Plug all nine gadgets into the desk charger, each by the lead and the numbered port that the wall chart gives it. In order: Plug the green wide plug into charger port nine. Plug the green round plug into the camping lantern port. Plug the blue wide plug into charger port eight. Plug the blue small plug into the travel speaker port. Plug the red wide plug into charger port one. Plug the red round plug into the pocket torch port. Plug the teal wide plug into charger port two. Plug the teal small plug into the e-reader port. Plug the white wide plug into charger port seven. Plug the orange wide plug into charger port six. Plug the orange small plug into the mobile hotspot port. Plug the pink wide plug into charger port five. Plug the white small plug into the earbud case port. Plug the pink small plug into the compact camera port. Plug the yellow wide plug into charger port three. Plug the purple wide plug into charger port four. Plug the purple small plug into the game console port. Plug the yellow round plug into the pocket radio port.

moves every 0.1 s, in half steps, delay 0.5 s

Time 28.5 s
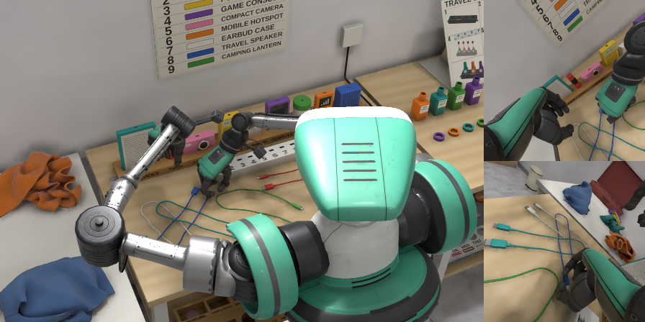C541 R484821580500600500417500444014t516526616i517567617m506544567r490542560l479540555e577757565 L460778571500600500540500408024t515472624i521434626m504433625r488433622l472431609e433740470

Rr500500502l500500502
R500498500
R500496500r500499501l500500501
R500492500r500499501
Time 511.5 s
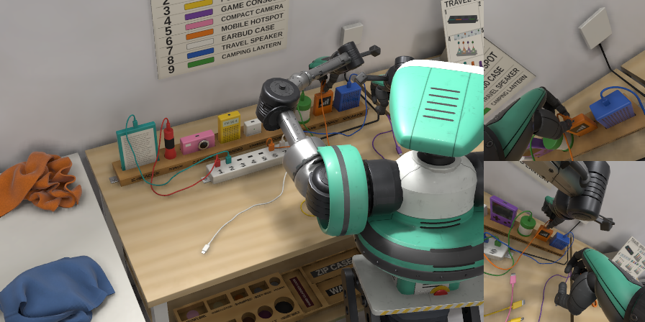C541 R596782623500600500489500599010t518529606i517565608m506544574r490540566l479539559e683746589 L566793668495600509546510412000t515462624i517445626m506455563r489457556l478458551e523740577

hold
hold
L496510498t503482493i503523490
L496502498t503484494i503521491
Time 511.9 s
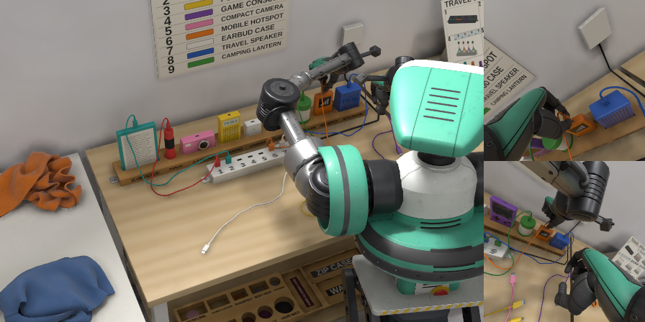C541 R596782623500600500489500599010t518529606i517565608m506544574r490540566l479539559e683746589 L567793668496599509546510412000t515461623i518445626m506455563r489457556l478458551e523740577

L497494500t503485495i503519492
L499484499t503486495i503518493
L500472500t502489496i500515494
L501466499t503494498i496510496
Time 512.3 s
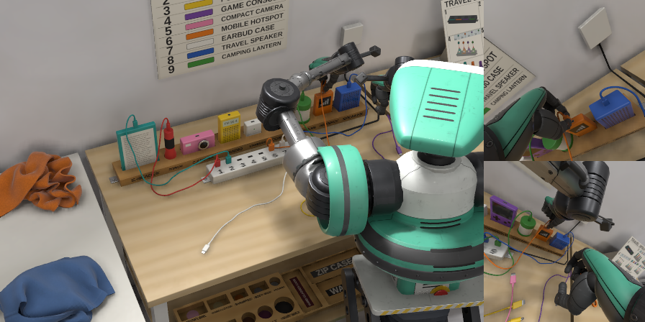C541 R596782623500600500489500599010t518529606i517565608m506544574r490540566l479539559e683746589 L567793668496599509546510412000t515461623i517444626m506455563r489457556l478458551e523740577

L501472499t504494499i501507498m500501501r500500501
L500482500r500501501l501500501
Lt502493498m500501502r500501502l501501502
Lt500493498
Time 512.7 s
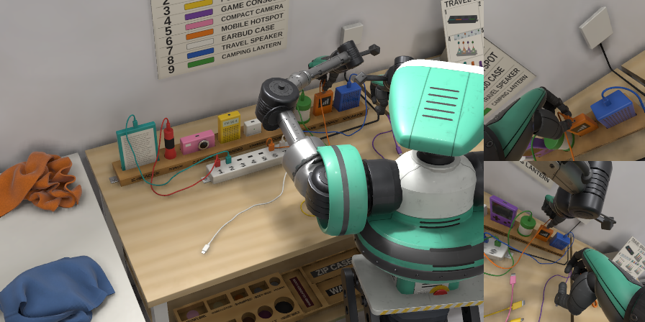C541 R596782624500600500489500599010t518529606i517565608m506544574r490540566l479539559e683746589 L566792668495600508546509412000t515461624i522445626m506455563r489457556l478458551e523740576

hold
hold
hold
L501506499503510503500
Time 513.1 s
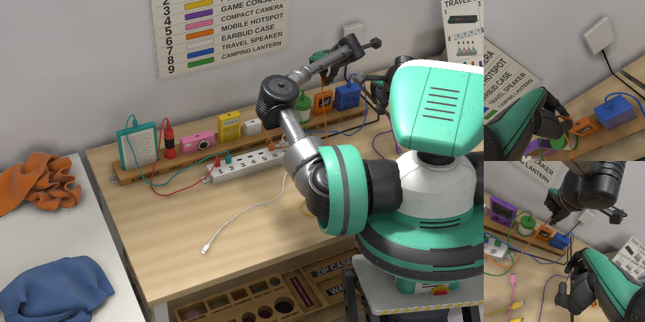C541 R596782624500600500489500599010t518529606i517565608m506544574r490540566l479539559e683746589 L566787668495600508546509412000t517463625i516445626m506455564r490457556l478458551e523738576

L504514499504518504500
L501520499503514503500e487502495
L501518499
L500514500
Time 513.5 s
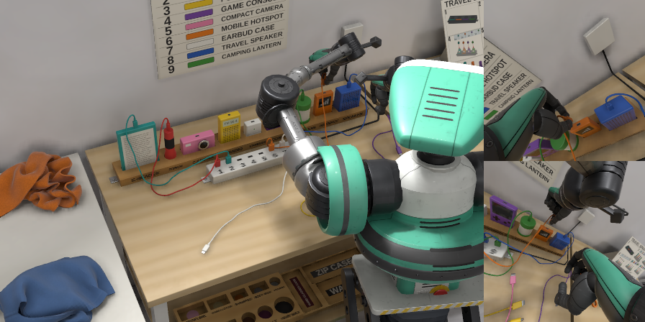C541 R596782624500600500489500599010t518529606i517565608m506544574r490540566l479539559e683746589 L566786668495600508546509412000t516463625i516445626m506456565r490458558l478459553e523738576

L500510500
L500506500
hold
hold
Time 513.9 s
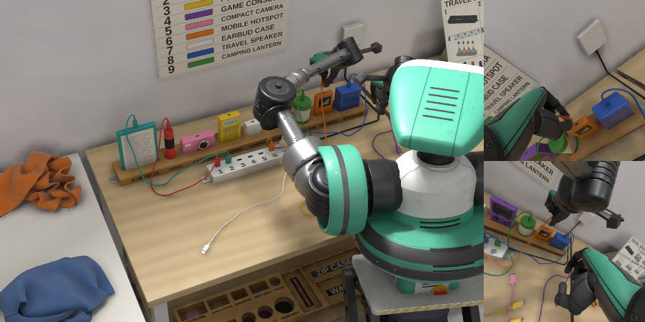C541 R596782624500600500489500599010t518529606i517565608m506544574r490540566l479539559e683746589 L566789668494599510539512409000t516463625i516445626m506456565r490458558l478459553e521738576

hold
hold
L499502499
L499506499503500500500
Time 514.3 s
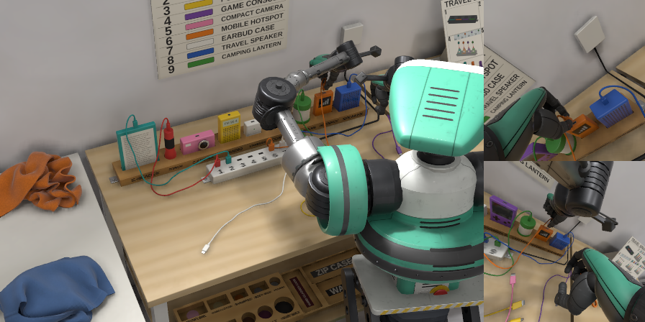C541 R596782624500600500489500599010t518529606i517565608m506544574r490540566l479539559e683746589 L567791668494599510539512408000t516463625i516445626m506456565r490458558l478459553e521739576

L497508500503498500500
L497506500
L500506500500496500500
L501508499
L501510499500498500500
L499512499500498500500t500492498i502509497
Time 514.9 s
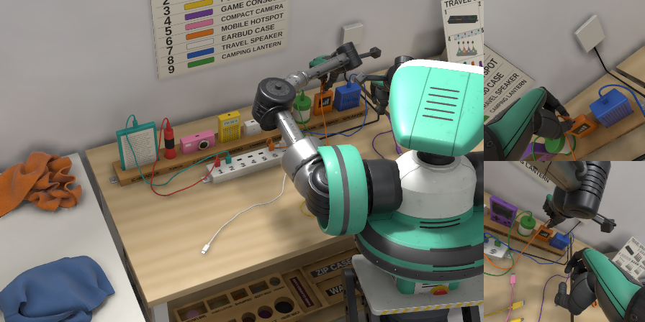C541 R596782624500600500489500599010t518529606i517565608m506544574r490540566l479539559e683746589 L566792668494599511539513409000t516463625i516445626m506456565r490458558l478459553e521739576

L499512499t500491497i502511496m500500499r500500499l500499499
L500508500t500490496i502512495
Lt501487496i502514495m500499498r500499498
Lt501486496i502515495l500500499
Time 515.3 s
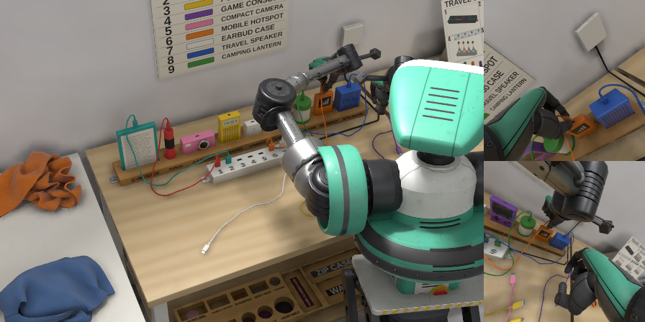C541 R596782623500600500489500599010t518529606i517565608m506544574r490540566l479539559e683746589 L566793668494599512541513410000t516463624i516445626m506456565r490458558l478459553e521740576

Li503515494
Lt502486495
Li503515494
L500502500t501487496i501513495
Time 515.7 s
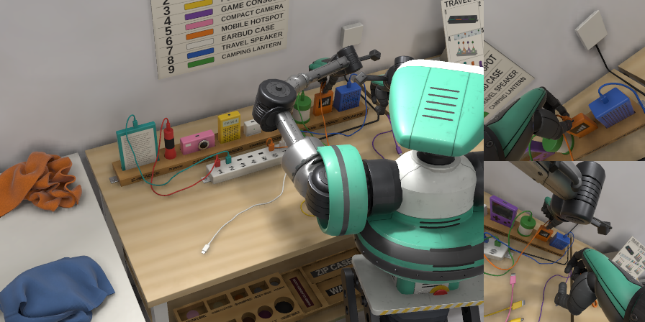C541 R596782624500600500489500599010t518529606i517565608m506544574r490540566l479539559e683746589 L566794668494599512541513410000t515463624i516445626m506456564r490458557l478458552e521740576

L500500500t501489496
L500496500500502500500i501512496
L500492500500504500500t502489497
L499486499500506500500t501492498i501508497
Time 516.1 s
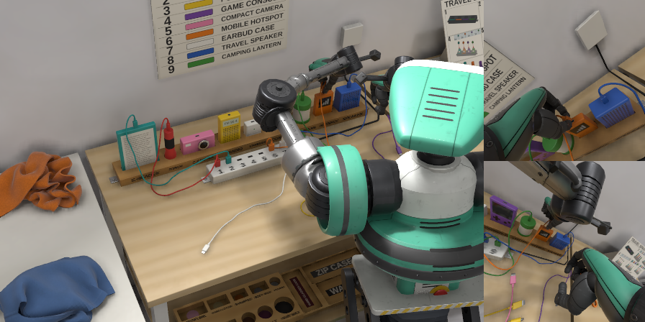C541 R596782623500600500489500599010t518529606i517565608m506544574r490540566l479539559e683746589 L566794668494599512541513410000t515463625i517446626m506455563r490457556l478458551e521740576

L499480499500506500500t501495499i501506498m500501502r500501501l501500501
L501474499m500501503r500501503l501501502
L503470500t501494498m500501503r500501503l501501503
L503472500m500500503
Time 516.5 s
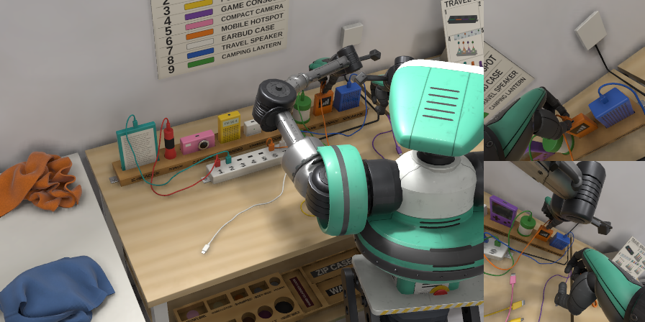C541 R596782624500600500489500599010t518529606i517565608m506544574r490540566l479539559e683746589 L566794668494599512541513410000t514463624i516445626m506455563r490457556l478458551e521740576

L500478500
L499488499
hold
hold
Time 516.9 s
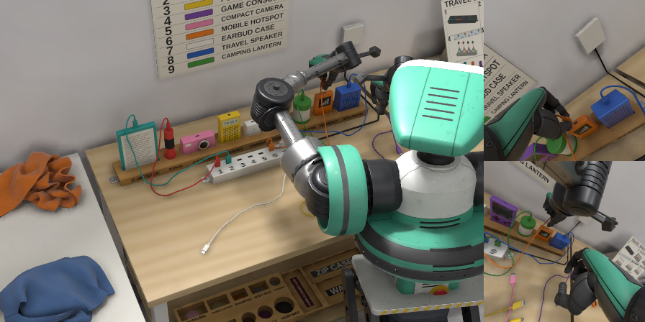C541 R596782624500600500489500599010t518529606i517565608m506544574r490540566l479539559e683746589 L566790668494599512538513408000t514464625i516445626m506456565r490458558l478459552e520739575

Lr500501501l500500501
hold
hold
hold
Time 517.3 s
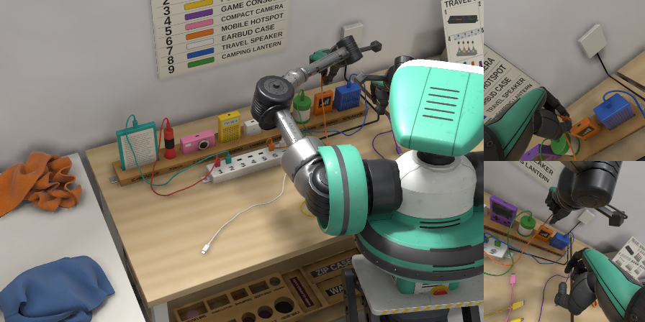C541 R596782624500600500489500599010t518529606i517565608m506544574r490540566l479539559e683746589 L566786668494599512538513408000t514464624i516445626m506456567r490458559l478460554e520738575

L500508500502490496500
L503518500504480493500e508506503
L503524500503484494500e510506505
L500522500e504506502
L500518500e500506500
L500512500
L500506500
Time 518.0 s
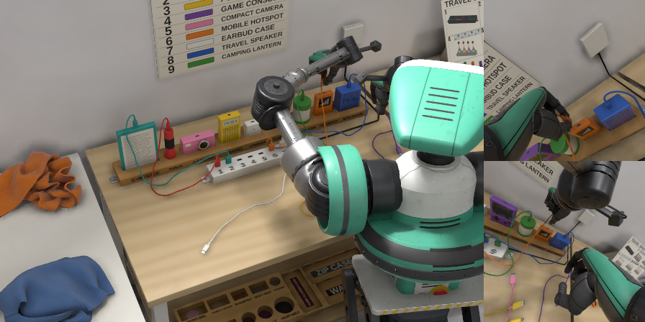C541 R596782624500600500489500599010t518529606i517565608m506544574r490540566l479539559e683746589 L566787668496599512542513410000t514464624i516445626m506456567r490459560l478460555e520738575

L500500500
hold
hold
hold
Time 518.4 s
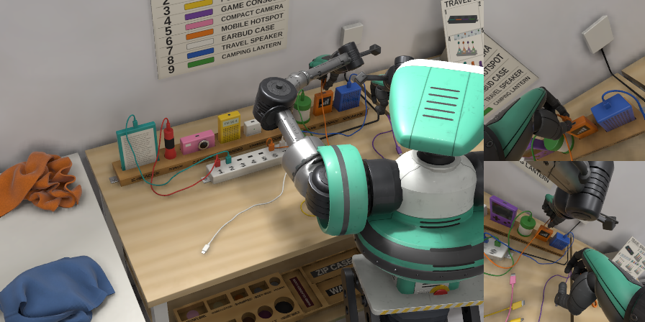C541 R596782624500600500489500599010t518529606i517565608m506544574r490540566l479539559e683746589 L567792668497599513546513412000t514464624i516445626m506456567r490459560l478460555e521739576

L499502499501498499500t501493498i501507498l501500500
L499506499501496499500t501492498i501508498r500499499
L499508499m500500499l501500499
L500506500500496500500
L500506500i501509497r500500499l500500499
L500508500m500500499
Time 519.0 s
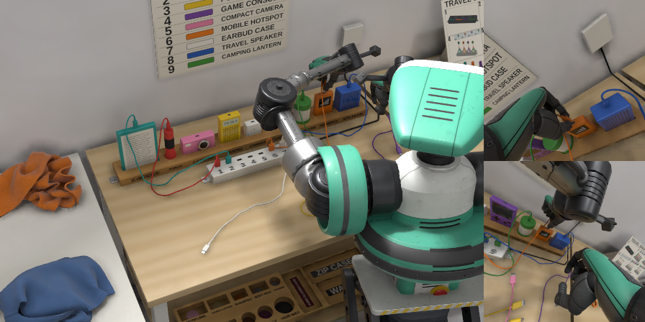C541 R596782624500600500489500599010t518529606i517565608m506544574r490540566l479539559e683746589 L567792668497599513546513412000t514464624i516445626m506456567r490459560l478460555e521740576

L500510500500498500500
L500512500t502491498
Lt502489497i502510496m500500499r500499499l500499499
Lt502488497i502512496m500500498r500499498l500499498
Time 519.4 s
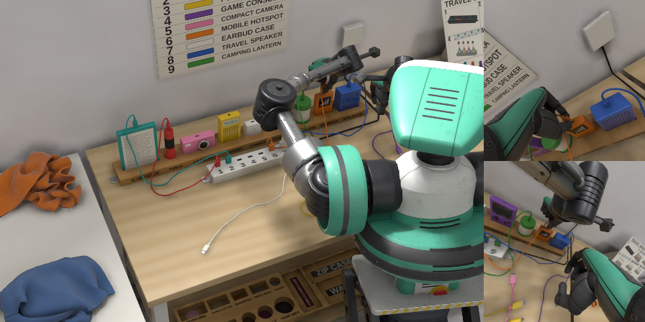C541 R596782624500600500489500599010t518529606i517565608m506544574r490540566l479539559e683746589 L566793668497599513549513414000t514464625i516445626m506456567r490458560l479460554e521740576

L499504499t501487496i502513495
Lt501485495i502515494m500499498r500499498
Lt502484495i503516494l500500499
hold
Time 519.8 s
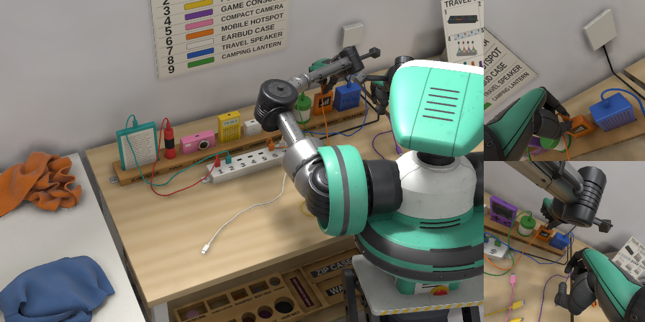C541 R596782623500600500489500599010t518529606i517565608m506544574r490540566l479539559e683746589 L567794668497599514550514415000t514464625i516446626m506456566r490459559l478460554e522741576

Lt502485495i503515494
L499502499t502487496i502514495
L499500499t502488496i501513495
L500496500
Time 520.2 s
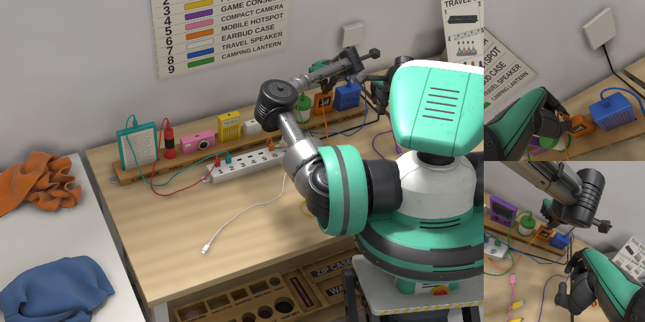C541 R596782624500600500489500599010t518529606i517565608m506544574r490540566l479539559e683746589 L567795668497599514550513414000t514463625i516446626m506455564r490457557l478459552e522741576

L500492500500504500500i501512495
L500486500500506500500t502490497i502510497
L499482499500506500500t501493498i501507498m500501501r500500501l501500501
L500476500t501494498i501507498m500501502r500501502l501500502
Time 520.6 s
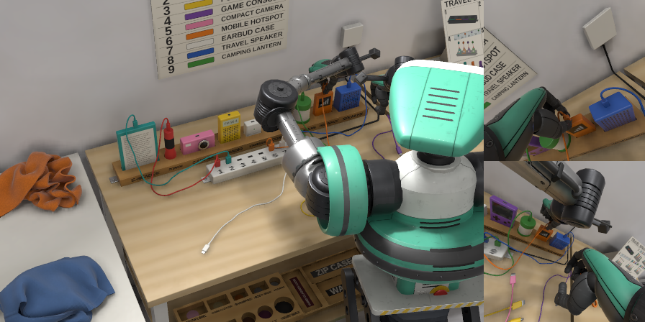C541 R596782624500600500489500599010t518529606i517565608m506544574r490540566l479539559e683746589 L567795668497599514550513414000t515463625i518446626m506455563r490457556l478459551e522741576

L500470500m500501503r500501503l501501502
L500470500m500501503l501501502
L500476500r500501502
hold
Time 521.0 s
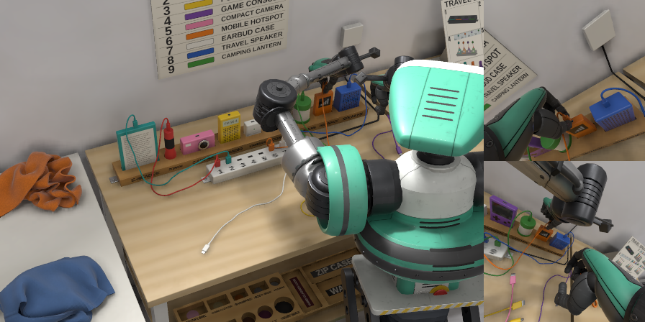C541 R596782624500600500489500599010t518529606i517565608m506544574r490540566l479539559e683746589 L566794668497599513548513413000t515464625i516446626m506455563r490457556l478459551e521741576

L500496500
hold
hold
hold
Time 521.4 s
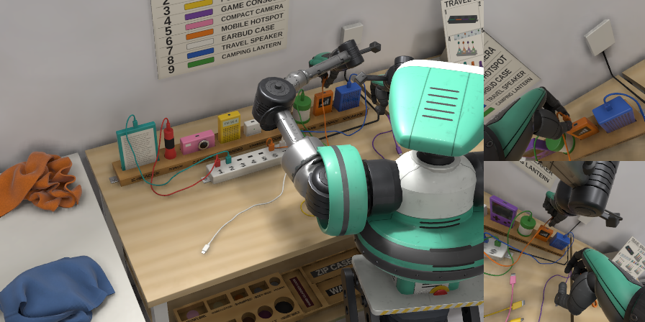C541 R596782624500600500489500599010t518529606i517565608m506544574r490540566l479539559e683746589 L566788668497599514547513413000t514464625i516446626m506456566r490458559l479460553e521739576

L500510500496498507500
L500520500491496514500
L501528499492496512500e528502510
L500526500
L499520499
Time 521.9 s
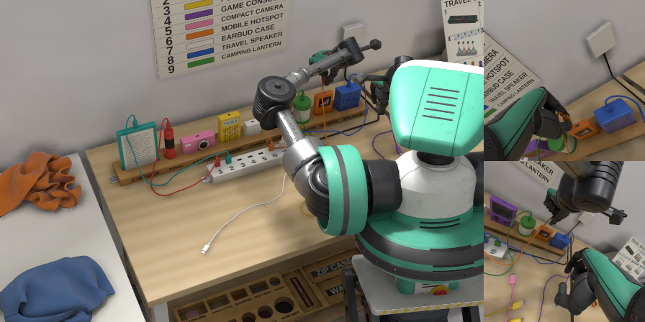C541 R596782624500600500489500599010t518529606i517565608m506544574r490540566l479539559e683746589 L566787668497599513547513413000t514464625i516446626m506456567r490459560l479460554e521738576

L499516499
L500508500
hold
hold
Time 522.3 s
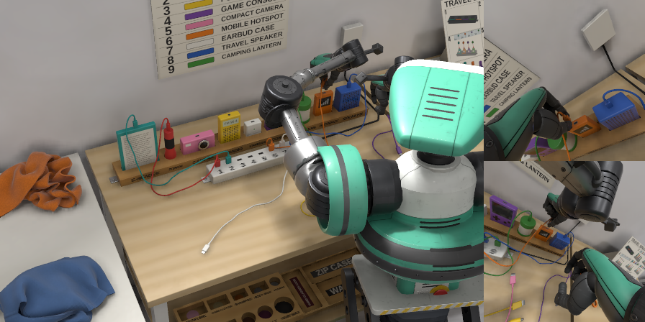C541 R596782624500600500489500599010t518529606i517565608m506544574r490540566l479539559e683746589 L566791668490599509548513413000t514464625i516446626m506456567r490459560l479460554e525739577

hold
hold
R513498505 L499494499t501492498i501508497m500500501
R526496514 L499488499t502492498
